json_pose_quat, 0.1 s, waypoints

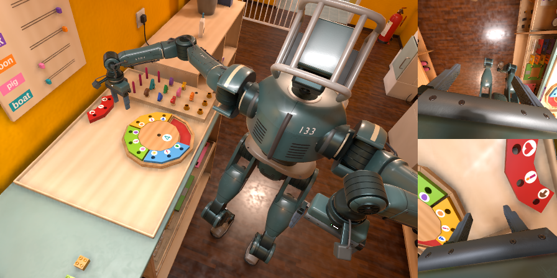R 149 -694 81, 1 7 -100, -6 -100 -7, 66. L 358 202 316, 0 0 -100, 0 -100 0, 110. Base. Camera 733 78 911, -59 -31 -75, -56 82 10
{"right": {"position": [0.149, -0.694, 0.081], "rotation": [0.033, -0.999, 0.028, -0.003], "gripper": 0.066}, "left": {"position": [0.358, 0.202, 0.316], "rotation": [0.000, 1.000, 0.001, 0.000], "gripper": 0.110}, "base": [0.000, 0.000, 0.000]}

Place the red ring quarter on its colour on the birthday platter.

{"right": {"position": [0.166, -0.744, 0.082], "rotation": [0.014, -0.998, -0.061, 0.000]}, "left": {"position": [0.358, 0.201, 0.316]}}
